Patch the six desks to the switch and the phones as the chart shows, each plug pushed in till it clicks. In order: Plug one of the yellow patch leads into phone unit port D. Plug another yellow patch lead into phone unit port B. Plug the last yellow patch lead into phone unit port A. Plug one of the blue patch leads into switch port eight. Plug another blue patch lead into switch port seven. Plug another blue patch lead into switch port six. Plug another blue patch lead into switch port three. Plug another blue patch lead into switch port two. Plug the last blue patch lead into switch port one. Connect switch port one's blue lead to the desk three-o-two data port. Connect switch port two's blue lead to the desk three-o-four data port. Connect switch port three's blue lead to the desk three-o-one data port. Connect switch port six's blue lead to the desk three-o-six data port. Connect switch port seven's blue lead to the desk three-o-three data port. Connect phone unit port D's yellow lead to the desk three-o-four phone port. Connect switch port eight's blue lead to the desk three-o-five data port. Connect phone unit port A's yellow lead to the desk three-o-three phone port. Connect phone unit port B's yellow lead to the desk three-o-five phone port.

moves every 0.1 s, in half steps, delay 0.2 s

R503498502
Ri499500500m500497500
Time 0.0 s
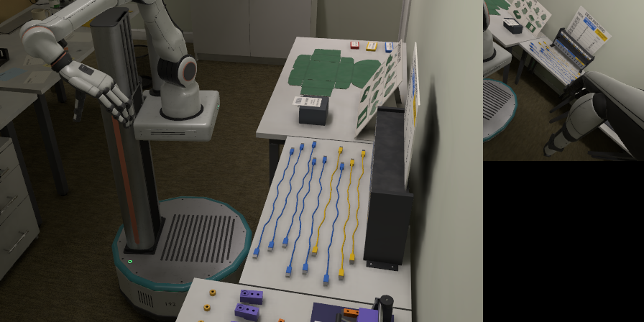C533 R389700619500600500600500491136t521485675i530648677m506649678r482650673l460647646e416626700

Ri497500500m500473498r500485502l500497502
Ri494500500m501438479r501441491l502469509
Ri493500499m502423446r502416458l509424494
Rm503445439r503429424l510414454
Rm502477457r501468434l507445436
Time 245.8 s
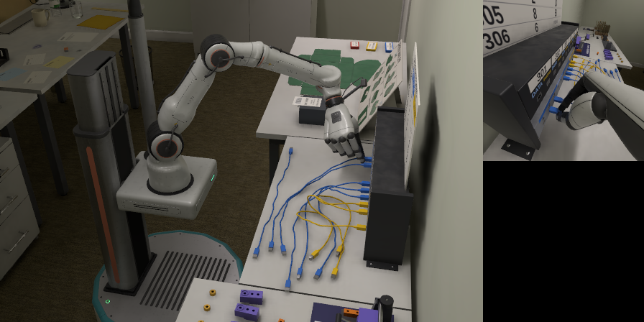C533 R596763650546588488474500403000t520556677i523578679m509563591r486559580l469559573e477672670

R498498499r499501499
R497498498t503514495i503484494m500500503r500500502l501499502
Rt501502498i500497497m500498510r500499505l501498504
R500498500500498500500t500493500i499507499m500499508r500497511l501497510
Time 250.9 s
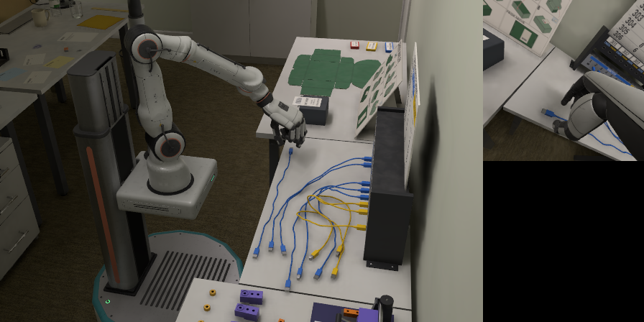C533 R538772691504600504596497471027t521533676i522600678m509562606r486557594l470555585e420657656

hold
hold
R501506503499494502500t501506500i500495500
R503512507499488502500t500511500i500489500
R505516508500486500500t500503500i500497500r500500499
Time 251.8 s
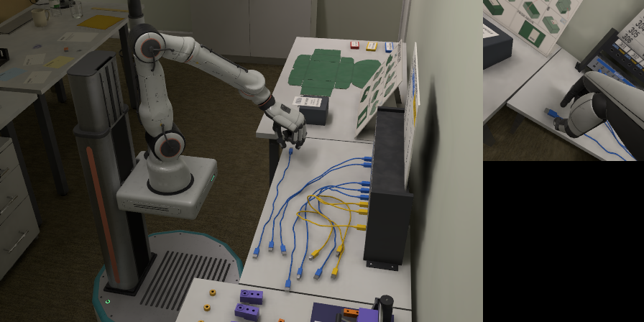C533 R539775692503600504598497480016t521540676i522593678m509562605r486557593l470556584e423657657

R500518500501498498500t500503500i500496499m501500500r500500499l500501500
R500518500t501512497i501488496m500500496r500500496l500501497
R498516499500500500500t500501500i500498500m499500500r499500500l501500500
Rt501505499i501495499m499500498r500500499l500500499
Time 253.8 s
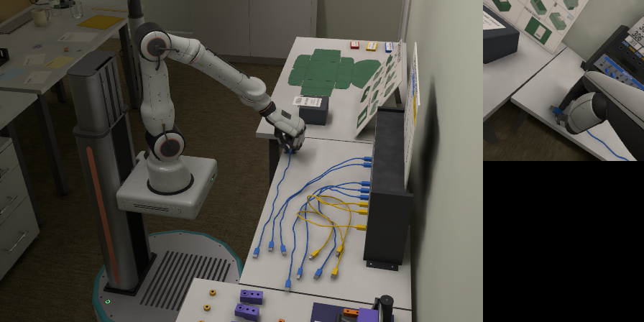C533 R539781694503600505599498483000t522551675i523581676m509564589r485561580l469560572e427657659

R500452496501518498500
R500458493501528498500
R501468491501534498500
R501472491501538498500
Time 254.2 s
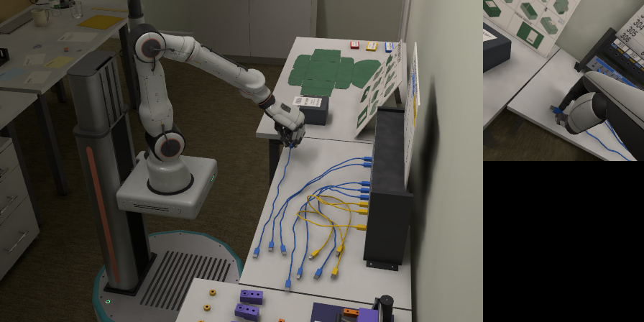C533 R540773693504600505596497474000t522551675i523581676m509564589r485561580l469560572e423657657

R499474490501538498500
R501476487501540498500
R502480485501540498500
R504482486501538498500
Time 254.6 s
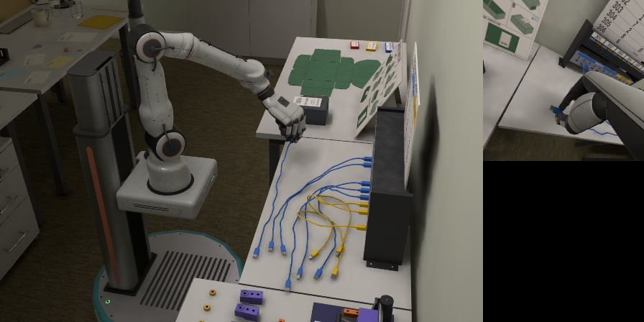C533 R540766691508600505585496448000t522551675i523581676m509564589r485561580l469560572e423657656

R504486483501538498500
R506490480501538498500
R506492480501538498500
R506492480501540498500
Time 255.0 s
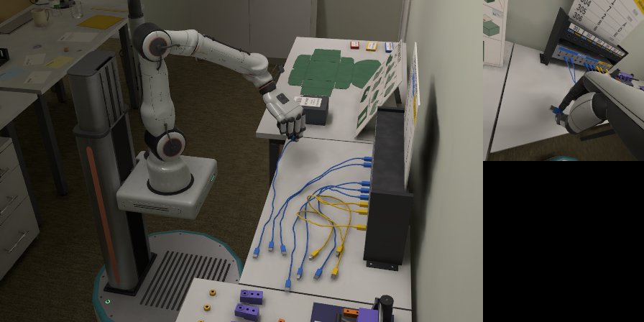C533 R541763687511599504567496425000t522551675i523581676m509564589r485561580l469560572e427657658

R505492477501540498500
R505492477501538498500
R507494478501538498500
R511494479501538498500
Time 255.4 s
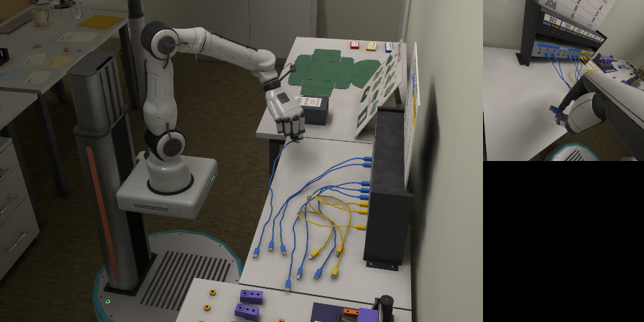C533 R542761683514599502542496409000t522551675i523581676m509564589r485561580l469560572e433657662

R518494476503538499500
R533496471503538499500
R552498467501538498500
R574502462501536498500
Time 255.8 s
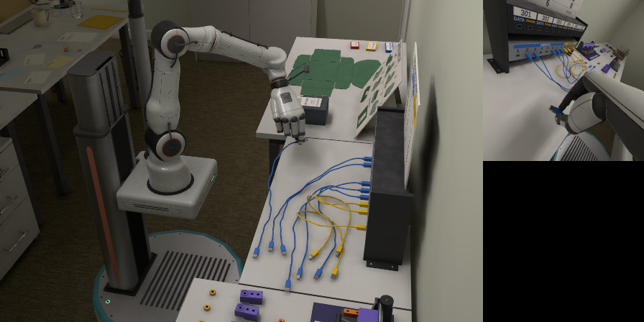C533 R546760678516599500514498401000t522551675i523581676m509564589r485561580l469560572e440658666

R590506460502532497500
R601508457502528497500t503516495
R597508462499522497500
R581508469499516497500
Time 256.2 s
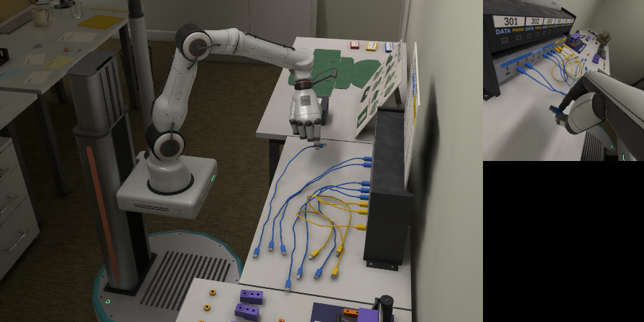C533 R563761670516599497488499401000t522551675i523581676m509564589r485561580l469560572e458663671

R554506478499510497500
R526500488500506496500
R507496497
hold
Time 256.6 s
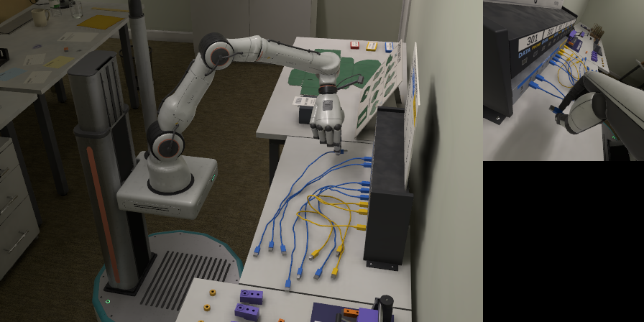C533 R579763664516599495476499403000t522551675i523581677m509564589r485561580l469560572e475672673

hold
hold
hold
hold
R496496500
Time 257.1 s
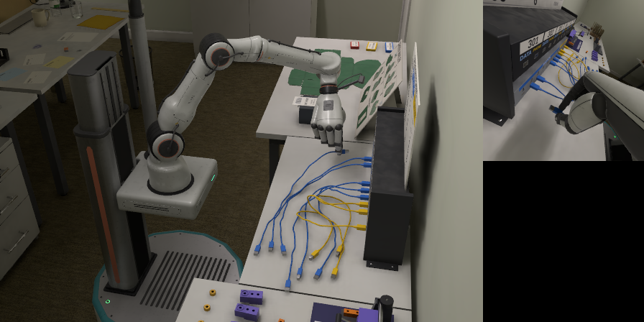C533 R579762664517598496476500403000t522551675i523581677m509564589r485561580l469560572e475672673

hold
hold
hold
R512498496
R529498492
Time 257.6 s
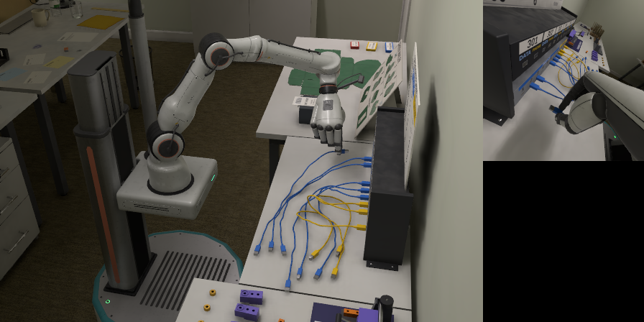C533 R579762664517598496476500403000t522551675i523581677m509564589r485561580l469560572e475672673

R546498487502500501500
R556498483
R550498484503500499500
R535498489
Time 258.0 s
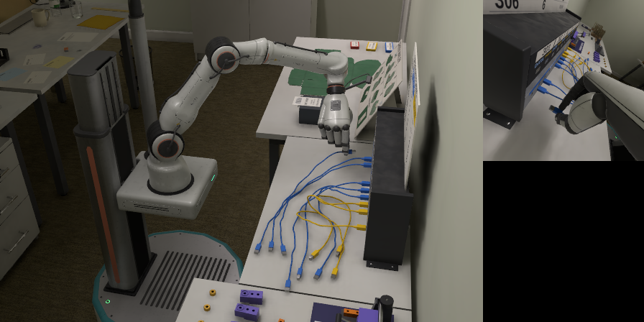C533 R587762662517599496476500403000t522551675i523581677m509564589r485561580l469560572e480675673

R516496494
hold
hold
hold
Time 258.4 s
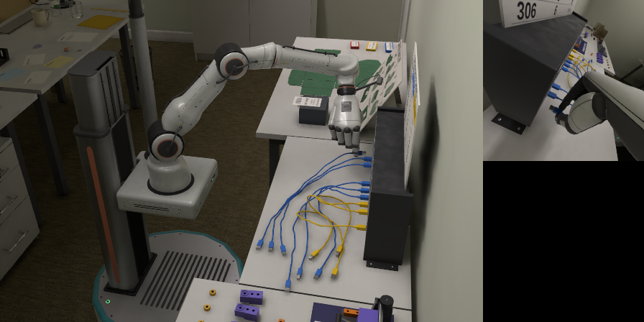C533 R594762660517599497476501403000t522551675i523581677m509564589r485561580l469560572e487681673

R507498497
R516498494
R519498493498498499500
R516496494
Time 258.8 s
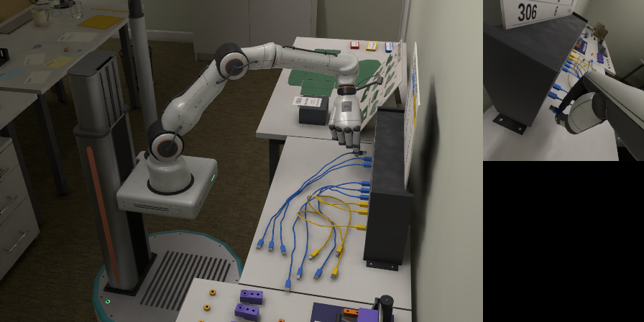C533 R595762660517598497476501403000t522551675i523581677m509564589r485561580l469560572e487681673

R512496496
R509498496
R508498498
R507498497
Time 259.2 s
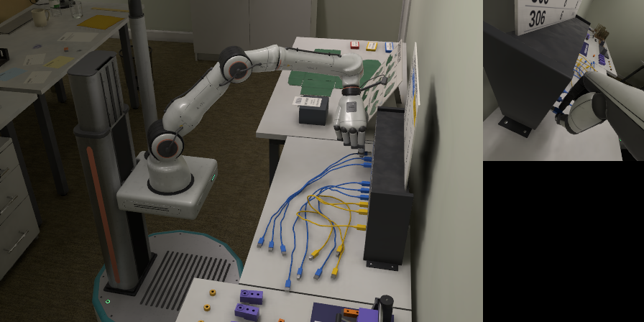C533 R598762659517598496476500403000t522551675i523581677m509564589r485561580l469560572e490684673

R502498497
hold
hold
hold
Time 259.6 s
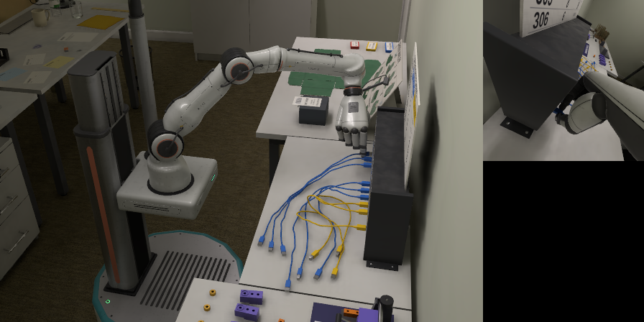C533 R600762659517598496476500403000t522552675i523581677m509564589r485561580l469560572e491685673

R504498498t504516495i502486496
R507498497
R507498497
R507496497t505516495i502484495
hold
